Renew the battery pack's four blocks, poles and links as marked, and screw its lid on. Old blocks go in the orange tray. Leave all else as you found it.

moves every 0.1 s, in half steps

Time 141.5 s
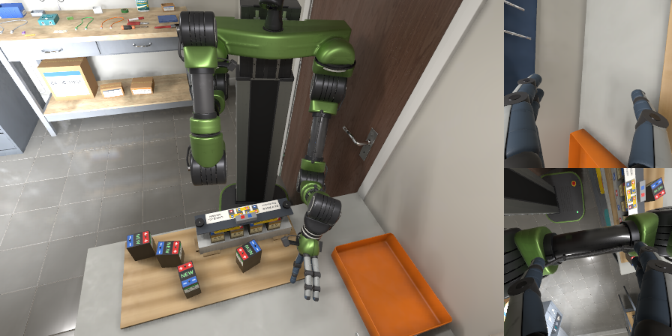C547 R470608422500600500505500400126t500425646i512574647m488574647e474633377 L542690316483554418486581556126t500575645i512426647m488426647e565697420

R501498502 L501498502
L501496502
R501492504e500496500 L501492502e499492498
R501484504e500490500 L501484502e500484500
R501476504e500480500 L501476502e500476500
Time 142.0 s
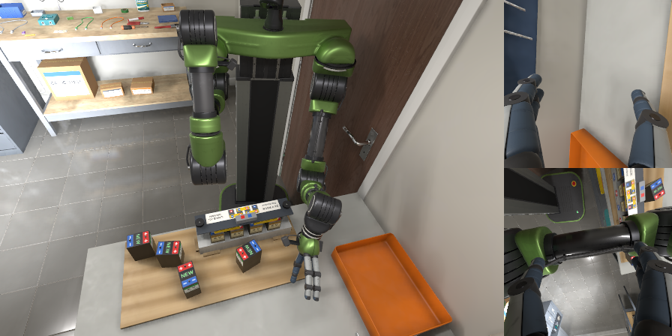C547 R470607422500600500505500400126t500425646i512574647m488574647e474631377 L542689316483554418486581556126t500575645i512426647m488426647e565696420

R501470502e498474501 L499468503e500468500
R499462503e498466501 L499460503e500460500
R499454503e498458501 L501452502e500452500
R501446504e500450500 L501446502e501448497
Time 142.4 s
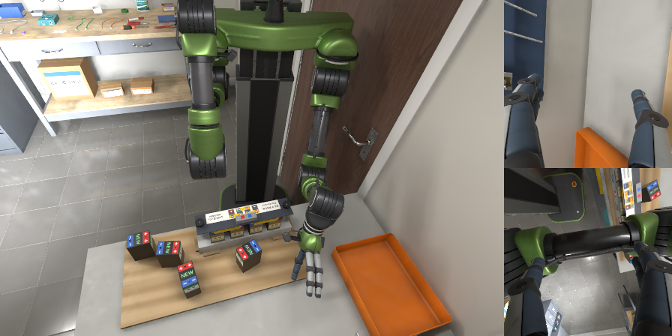C547 R470600422500600500505500400126t500425646i512574647m488574647e474625377 L542682316483554418486581556126t500575645i512426647m488426647e565689420

R501440504e500444500 L501440502e500446494
R501438504e500444500 L501438502e500446494
R501442502e500446500 L501440502e501446496
R501446502e500450500 L501444502e499446498
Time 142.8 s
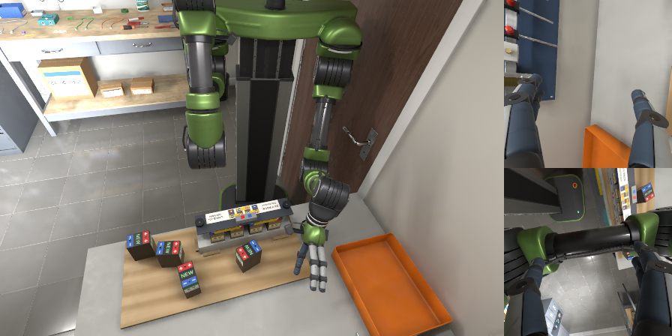C547 R470589422500600500505500400126t500425646i512574647m488574647e474614376 L542671316483554418486581556126t500575645i512426647m488426647e565679419

R501448502e500452500 L501446502e499448498
R501448504e500454500 L501448504e499450498
R501452504e500456500 L501452504e500452500
R501452504e500456500 L501450502e500450500
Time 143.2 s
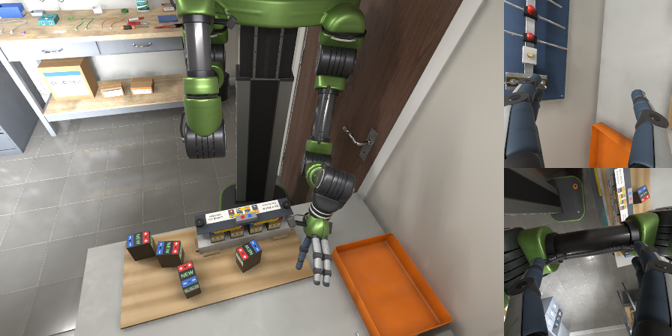C547 R470580422500600500505500400126t500425646i512574647m488574647e474605376 L542662316483554418486581556126t500575645i512426647m488426647e565670419

R501450502e498454501 L501448502e499448498
R501450502e498454501 L501448502e499448498
R499450503e498456501 L501452502e500450500
R499450504e500454500 L501450502e500450500
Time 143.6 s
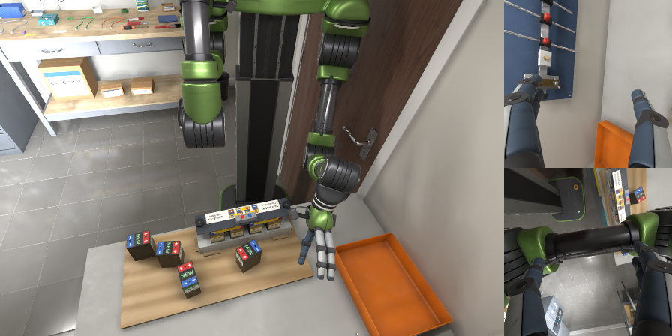C547 R470571422500600500505500400126t500425646i512574647m488574647e474596376 L542653316483554418486581556126t500575645i512426647m488426647e565661419

R501450504e500454500 L499450503e500450500
R501450504e500456500 L499450503e499450498
R501452502e500456500 L501450502e499450498
R501448502e500454500 L501448504e501450497
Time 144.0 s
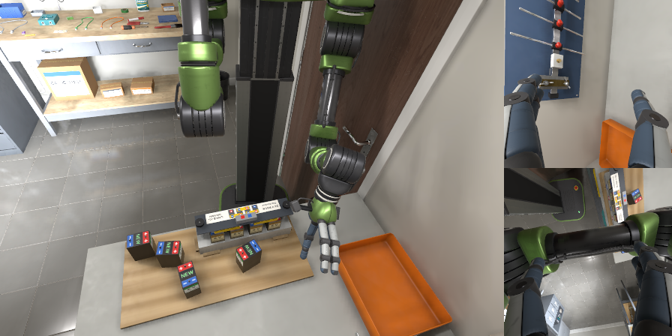C547 R470562422500600500505500400126t500425646i512574647m488574647e474587376 L542644316483554418486581556126t500575645i512426647m488426647e565652419

R501448502e500454500 L501448504e501450497
R501450504e500454500 L501450502e499450498
R501452504e500458500 L501452502e499450498
R501454504e500458500 L501452502e500450500
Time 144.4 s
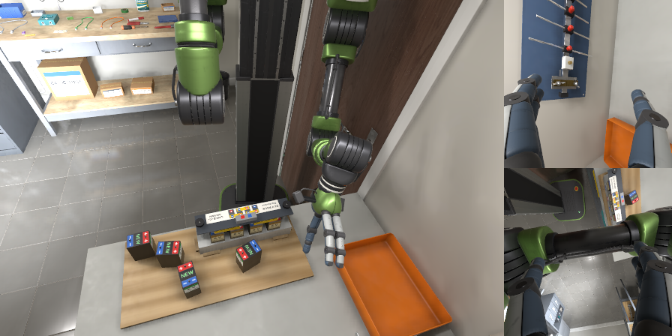C547 R470553422500600500505500400126t500425646i512574647m488574647e474578376 L542635316483554418486581556126t500575645i512426647m488426647e565643419

R501450504e498456501 L501448502e499450498
R501452504e498456501 L501450502e499450498
R499448503e498454501 L501448504e499450498
R499452503e498456501 L501450504e500450500
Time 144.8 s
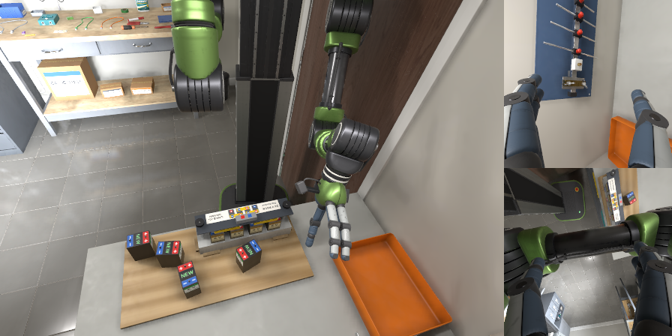C547 R470544422500600500505500400126t500425646i512574647m488574647e474569376 L542626316483554418486581556126t500575645i512426647m488426647e565634419

R501450502e500456500 L501450504e500450500
R501452504e500456500 L501450502e499450498
R501450504e500456500 L501450502e499450498
R501450504e500454500 L501448502e499448498
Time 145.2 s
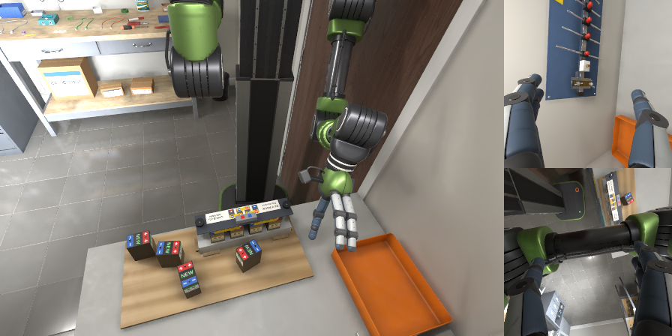C547 R470536422500600500505500400126t500425646i512574647m488574647e474560376 L542617316483554418486581556126t500575645i512426647m488426647e565625419

R501448504e500452500 L499448503e499448498
R501450504e500454500 L499448503e499448498
R501450504e500454500 L499448503e499450498
R501450504e500456500 L501450504e501450497
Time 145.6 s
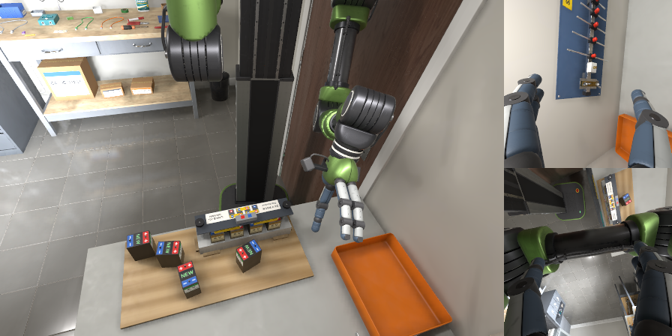C547 R470526422500600500505500400126t500425646i512574647m488574647e474551376 L542608316483554418486581556126t500575645i512426647m488426647e565616419

R501450502e498456501 L501450504e501450497
R501452502e498456501 L501452504e502450499
R499456504e498460501 L501456502e501450502
R499462504e499468503 L501462502e501452504
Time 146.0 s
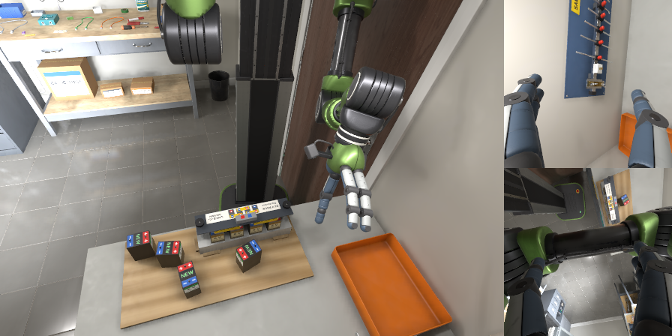C547 R470518422500600500505500400126t500425646i512574647m488574647e474543376 L542600316483554418486581556126t500575645i512426647m488426647e565607420

R501470504e499474503 L501468502e501462502
R501478504 L501476504e500474500
R501486504
L501492502
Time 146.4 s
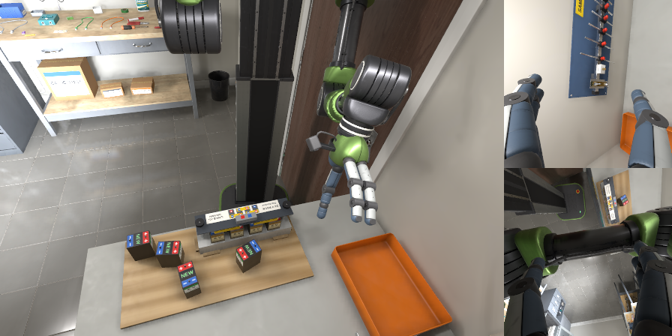C547 R470514422500600500505500400126t500425646i512574647m488574647e474538377 L542595316483554418486581556126t500575645i512426647m488426647e565602420

hold
hold
hold
hold
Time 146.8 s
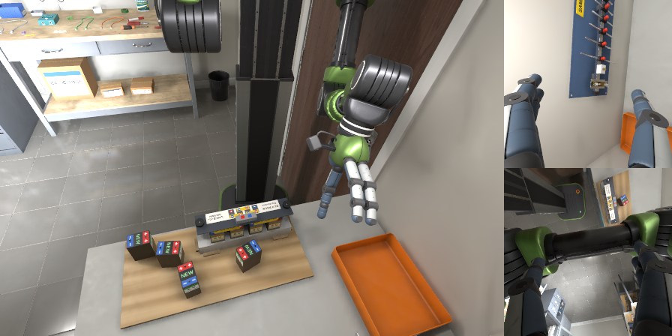C547 R470513422500600500505500400126t500425646i512574647m488574647e474538377 L542595315483554418486581556126t500575645i512426647m488426647e565602420

B497495503
B491485509
B484474516
B477465521
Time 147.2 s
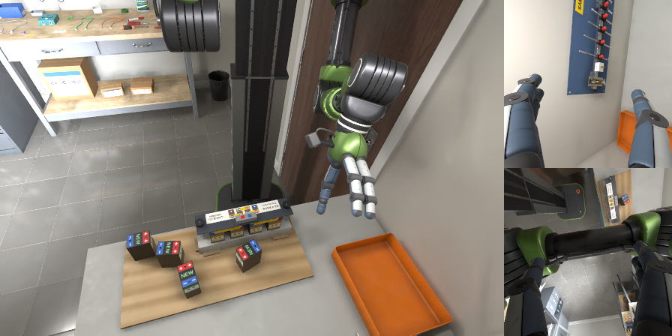C547 R466513424499600500509501400126t500425646i512574647m488574647e471538379 L542596320486554417484581556126t500575645i512426647m488426647e561602425

B472456525
B469450529
B468447531
B468447531
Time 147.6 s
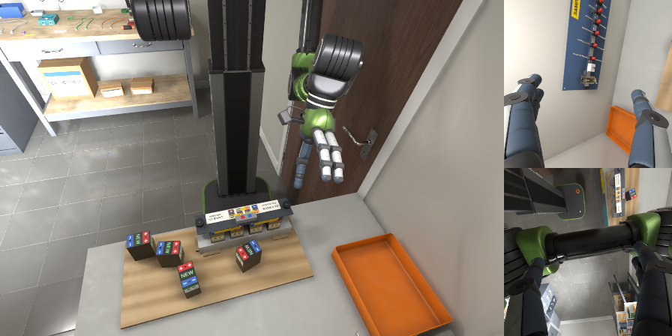C547 R446513434500600500517500401126t500425646i512574647m488574647e458538387 L531595337494554416480582554126t500575645i512426647m488426647e545602441

B470449531
B472454528
B476461524
B481469519
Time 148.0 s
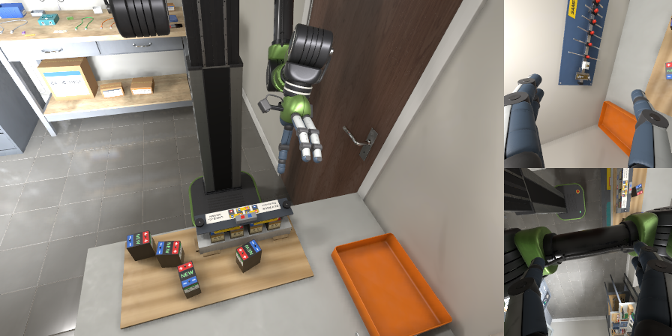C547 R431514437500600500525500403126t500425646i512574647m488574647e447538393 L524595348501554416475581552126t500575645i512426647m488426647e528602454

B487479513
B493490506
hold
hold
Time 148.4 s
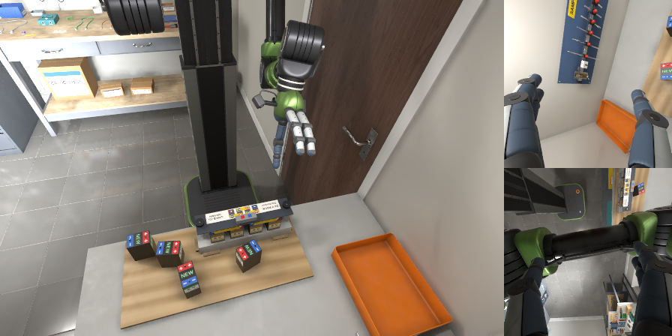C547 R429513439500600500527500404126t500425646i512574647m488574647e444538395 L523595350502554416474581552126t500575645i512426647m488426647e523602457

hold
hold
hold
hold
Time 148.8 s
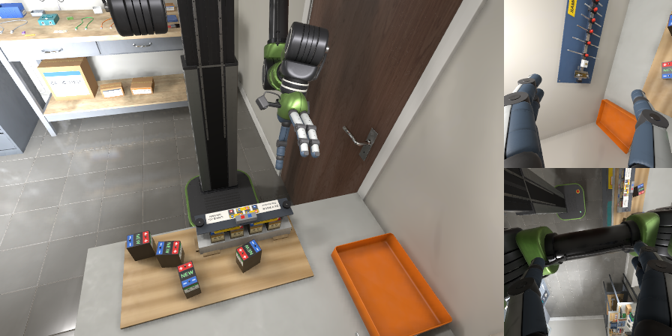C547 R430513438500600500527500404126t500425646i512574647m488574647e443538395 L524595350502554416474581552126t500575645i512426647m488426647e523602458

hold
hold
hold
hold
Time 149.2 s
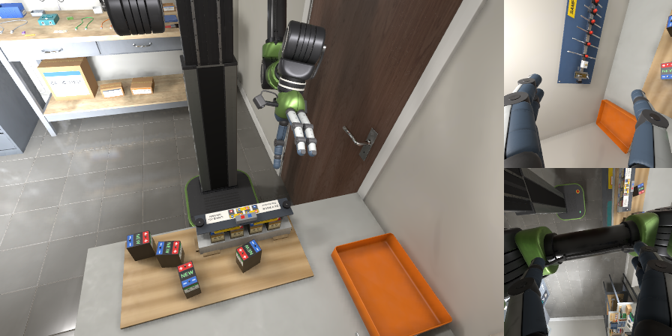C547 R429513439500600500527500404126t500425646i512574647m488574647e443538395 L523595350502554416474581552126t500575645i512426647m488426647e523602457

hold
hold
E512503
E537510
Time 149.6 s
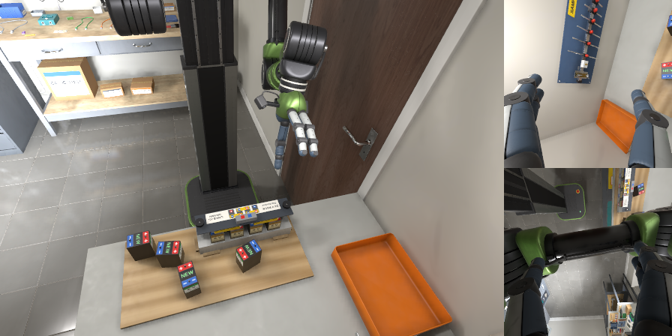C547 R429513439500600500527500404126t500425646i512574647m488574647e443538395 L523595350502554416474581552126t500575645i512426647m488426647e523602458

E563518
E575521
E564518
hold
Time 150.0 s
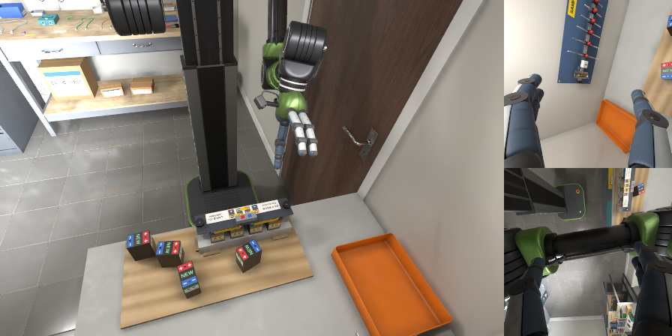C547 R429513438500600500527500404126t500425646i512574647m488574647e443538395 L523595350502554416474581552126t500575645i512426647m488426647e523602457

hold
hold
hold
hold
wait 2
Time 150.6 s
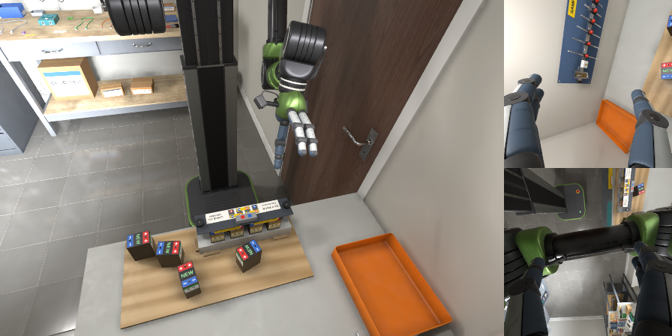C547 R429513439500600500527500404126t500425646i512574647m488574647e443538395 L523595350502554416474581552126t500575645i512426647m488426647e523602457

R496502499508498508500t500507500i500493500m500493500 L514470485481510501500t500492500i500508500m500508500
R491506494520498518500t500512500i500488500m500488500 L528446474465522499500t500488500i500512500m500512500
R485510486533494532500t500511500i500489500m500489500 L547468486473542493500t500488500i500511500m500511500
R484514477544490543500t500511499i500490499m500490499 L556512507494558484500t500489500i500511500m500511500
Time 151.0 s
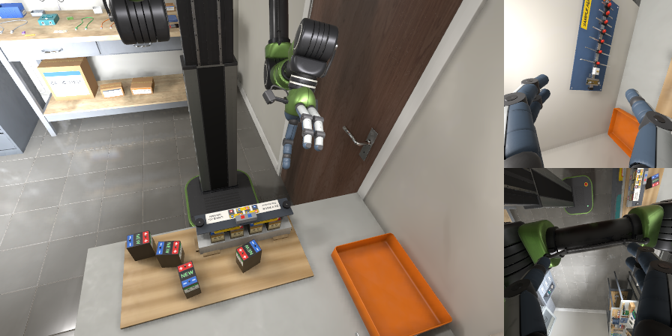C547 R427514437490599511528513405110t500435646i512563647m488563647e445545396 L527589347492542410481588543110t500564646i512437647m488437647e527602458

R480518459556484561500t500511500i500489500m500489500 L558554510511568474500t500489500i500511500m500511500
R478522442565478574500t500511500i500489500m500489500 L551578502517572467500t500489500i500511500m500511500
R477526425570470585500t500512500i500488500m500488500 L539592494521576462500t500489500i500511500m500511500
R479532411570462592500t500511500i500489500m500489500 L528596497526578459500t500489500i500511500m500511500
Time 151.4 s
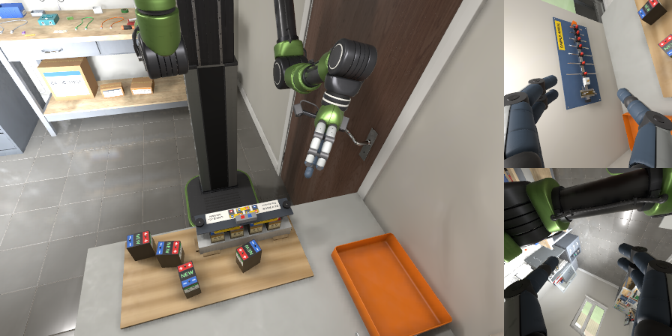C547 R423517428448575541523559422085t500448646i512550647m488550647e448570408 L536602347463554424519584551085t500552646i512449647m488449647e535598455

R484540400568452593500t500511500i500489500m500489500 L518594503527580455500t500489500i500511500m500511500
R492546394564446592500t500512500i500488500m500488500 L513590512527580455500t500489500i500511500m500511500
R502556388563440590500t500511500i500489500m500489500 L508586523526580457500t500489500i500512500m500512500
R511566385561436587500t500511498i500491499m500491499 L503580534526580459500t500489498i500508499m500508499
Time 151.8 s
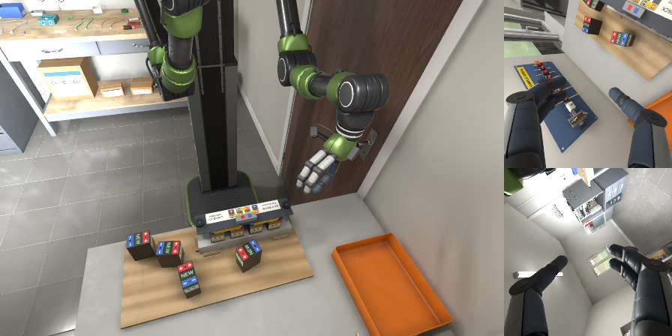C547 R420524409408513537496591458058t500462646i512537647m488537647e443598430 L539620349450576458563565542059t500539646i512462647m488462647e536591446

R520578383560432583500t500503500i500497500m500497500 L499574543523578463500t500498500i500502500m500502500
R528588381560428577500t500510498i500492499m500492499 L495568548520578464500t500492498i500507499m500507499
R536600385562424569500t500499500i500499500m500499500 L495562550515576467500t500479494i500517496m500517496
R542612393564424561500t500499500 L493560554513576468500t500494499i500505499m500505499
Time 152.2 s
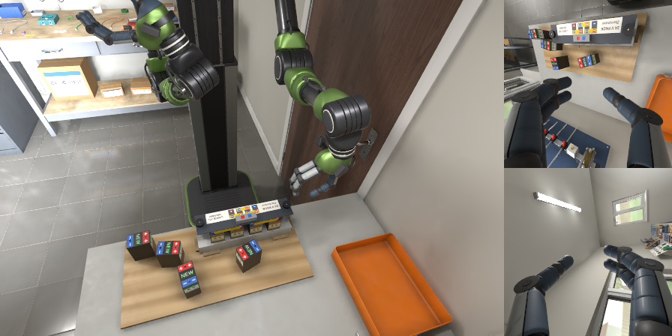C547 R425538385409459489461591484043t500470644i512530646m488530646e430615456 L539633358457590493589544511039t500527644i512471646m488471646e532589444

R547622403564426553500t500496501 L491558556508576469500t500506502i500496501m500496501
R549628412565428543500 L490556559504574472500
R551632421568430533500 L490556559499574475500
R553636429570432525500 L492558560494574478500
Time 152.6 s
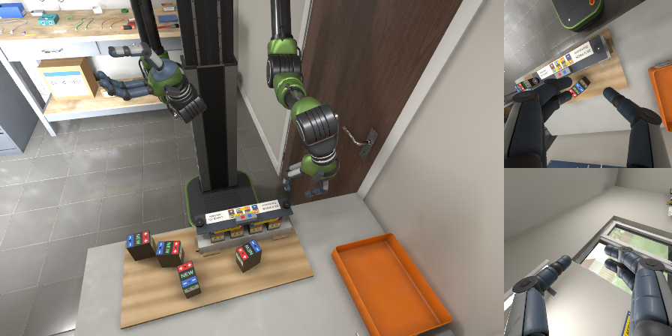C547 R435561367441453434440580497048t500466645i512532646m488532646e417620477 L538644368475596512591528469047t500532646i512468647m488468647e526598452

R554638438574436516500 L495560557489576480500
R552636446576440510500 L495562555486576484500t500501500
R544618460568452502500 L496558546485566488500
R535600472559464497500 L498550537486554490500
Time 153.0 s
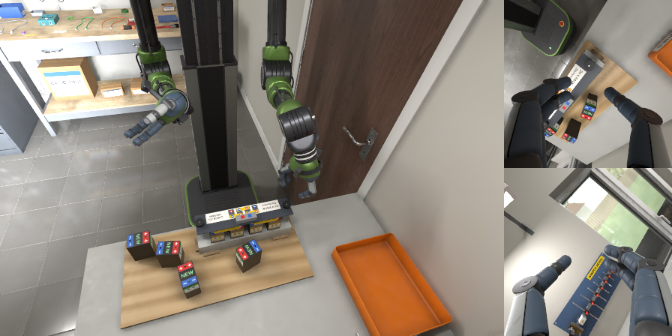C547 R446587356475487404433574508048t500466645i512532646m488532646e411620488 L537655378492599512569514429048t500533646i512468647m488468647e523609469

R533584478553470496500 L498546529488546492500
R533588478555472494500 L499552527487548494500
R534604480565474491500 L499566527485554496500
R538616483572476488500 L499572525484552498500
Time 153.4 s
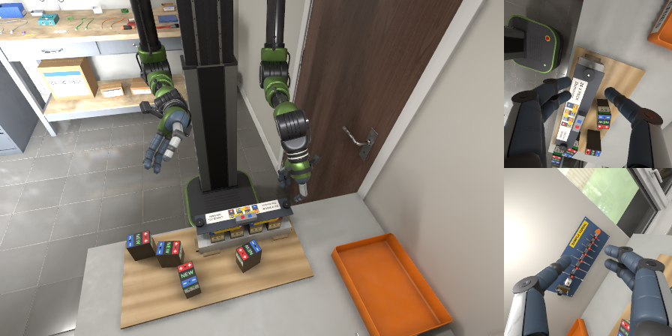C547 R452605351493523403433571522048t500466645i512532646m488532646e411620488 L537665382499600506544505410049t500534646i512468647m488468647e522615481

R538622492574480487500 L500566516488536499500
R534622497574486487500 L499550510
R529624502574492489500
R526624505571498490500 L499510502
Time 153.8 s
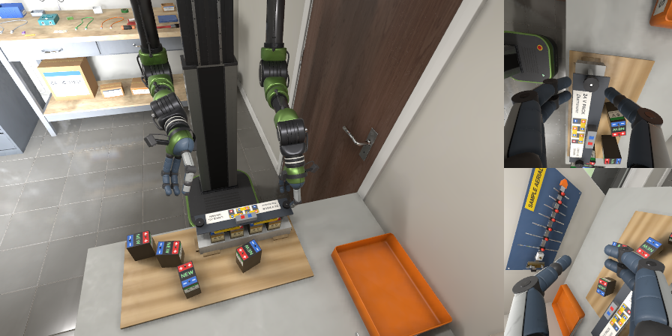C547 R459629350505564423435560546048t500466645i512532646m488532646e414620481 L537675384500600501529500404049t500534646i512468647m488468647e522617487

R523624513571502492500
R519624520568506496500
R516618525565508497500
R512608530560510500500
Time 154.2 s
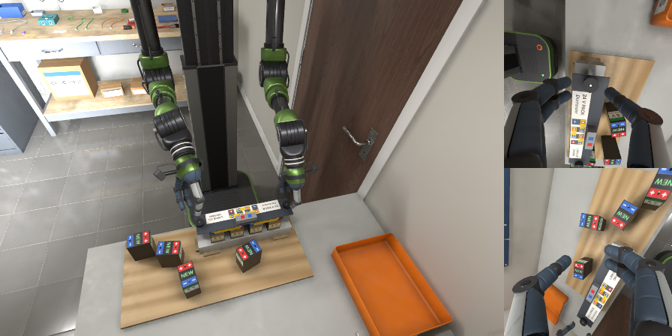C547 R463653353506590457438538569049t500466645i512532646m488532646e418619471 L537675384500600501529500404049t500534646i512468647m488468647e523617487

R508596531555512503500
R506582533549512503500
R504568530543512503500
R501552527534510505500
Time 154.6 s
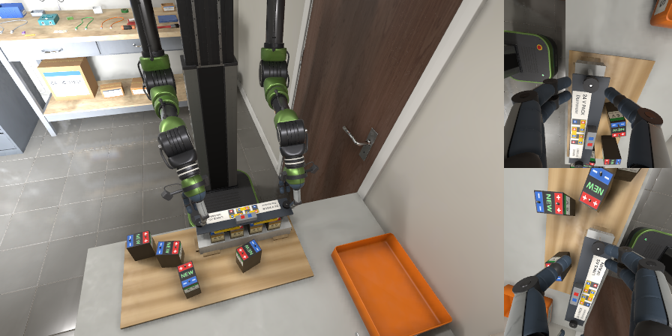C547 R464669360502599487444512582049t500466645i512532646m488532646e421618462 L537675384500600501529500404049t500534646i512468647m488468647e522617487

R500538523526508505500
R499526518518506503500
hold
R500504506
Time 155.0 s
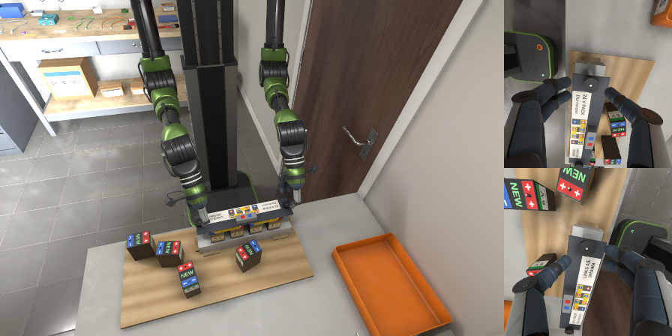C547 R464675363500600500447500585049t500466645i512532646m488532646e423617459 L537675384500600501529500404049t500534646i512468647m488468647e522617487

hold
hold
R499498502
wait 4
L499498504
R499498504
hold
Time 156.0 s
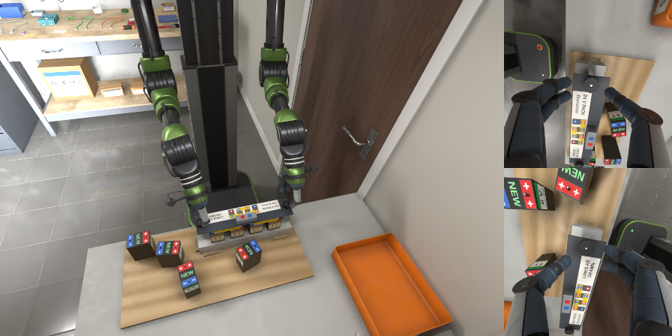C547 R464675363500600500447500585049t500466645i512532646m488532646e423617459 L537675384500600501529500404049t500534646i512468647m488468647e522617487

hold
hold
R498506499t500502500i500498500m500498500 L498504499500502500500t500497500i500503500m500503500
R497514497t500505500i500495500m500495500 L497512495t500495500i500505500m500505500
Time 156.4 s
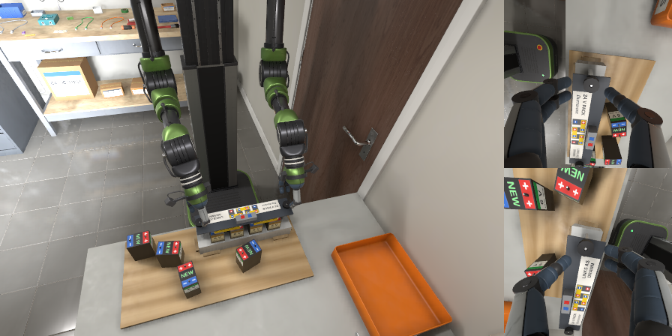C547 R464676363500600500447500585047t500467645i512531646m488531646e423617459 L537676384500600501529500404046t500532646i512469647m488469647e522617487

R496522493500502500500 L496522491498502501500t500495500
R498526491t500505500i500496500m500496500 L496528491498502501500t500494500i500505500m500505500
R497526495t500505500i500496500m500496500 L498528493t500494500i500505500m500505500
R498524499t500505500i500496500m500496500 L499522498t500494500i500505500m500505500
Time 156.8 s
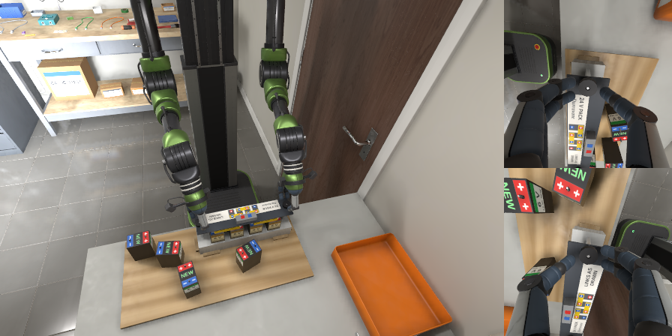C547 R463681362500600500448500585036t500473645i512526646m488526646e423616457 L537681382500600500528500404033t500525646i512475647m488475647e523616485

R499516502t500505500i500496500m500496500 L499516502t500494500i500505500m500505500
R501510502t500505500i500496500m500496500 L499512504t500494500i500505500m500505500
R501506502t500505500i500496500m500496500 L499506502t500494500i500505500m500505500
Rt500505500i500496500m500496500 Lt500500499i500505500m500505500
